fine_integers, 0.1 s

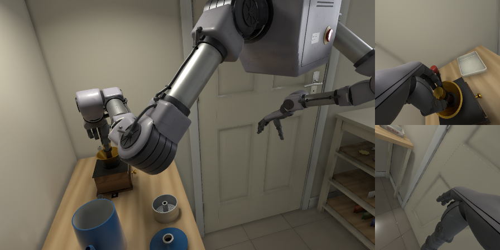R 146 -263 850, 0 0 -100, 100 0 0, 96, tips 15 -12 123, 26 105 124, 5 106 125, -16 106 122, -40 102 103. L 456 424 982, -1 1 -100, -94 35 1, 33, tips 15 -23 124, 23 -71 125, 5 -70 125, -11 -40 66, -27 -38 59. Base. Camera -295 679 1360, 68 -61 -41, -69 -72 -7
14629,-26315,85042,-22201,-22206,-20,9600,1501,-1205,12306,2592,10542,12444,500,10633,12532,-1610,10618,12174,-3972,10202,10318,45553,42365,98179,-17945,25775,240,3284,1484,-2278,12421,2262,-7088,12544,500,-7035,12545,-1129,-3998,6616,-2707,-3769,5912,0,0,0

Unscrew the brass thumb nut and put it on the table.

14661,-26318,85068,-22213,-22216,1,9600,1499,-1201,12307,2591,10539,12445,500,10631,12533,-1610,10615,12175,-3972,10200,10320,45696,42404,98309,-11836,29114,57,3258,1480,-2308,12416,2223,-7129,12542,500,-7028,12548,-1145,-3985,6547,-2712,-3766,5921,-2,-3,-3
